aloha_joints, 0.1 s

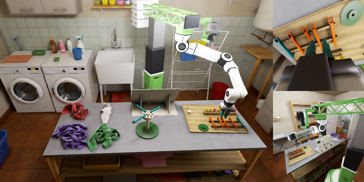R joints -50 78 111 73 -84 -67 9, 842 94 119, -1 -1 -100, -58 -81 1, 24. Torso joints 587. Base. Camera 1477 -1005 1074, -74 37 -56, 44 90 0
[-0.878, 1.360, 1.937, 1.282, -1.469, -1.167, 0.158, 0.25, 0.587, 0.000, 0.000, 0.000]

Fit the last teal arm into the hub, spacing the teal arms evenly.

[-0.907, 1.326, 1.903, 1.114, -1.485, -1.167, 0.284, 0.25, 0.587, 0.000, 0.000, 0.000]
